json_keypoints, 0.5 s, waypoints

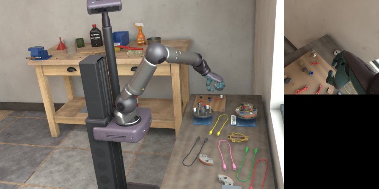R 496 294 83, -1 -1 -100, 97 24 -1, 8, tips 18 30 106, 18 63 108, 6 44 75, -10 40 66, -22 39 60. Base. Camera 662 -1427 829, -31 87 -39, 95 29 -10
{"arm": {"points": [496.7, 294.3, 202.8, 481.9, 290.2, 83.0, 509.5, 297.0, 82.7], "thumb": [17.7, 30.1, 105.9], "index": [17.6, 63.4, 108.0], "middle": [6.4, 43.6, 74.6], "ring": [-9.8, 40.1, 66.2], "little": [-21.7, 39.1, 59.7]}, "base": [0.0, 0.0, 0.000]}

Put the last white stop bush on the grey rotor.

{"arm": {"points": [523.2, 379.7, 156.7, 511.1, 372.1, 36.7, 535.1, 386.6, 36.7], "thumb": [17.7, 30.0, 105.9], "index": [17.5, 63.5, 108.1], "middle": [6.4, 43.6, 74.7], "ring": [-9.9, 40.2, 66.3], "little": [-21.5, 39.1, 59.7]}}
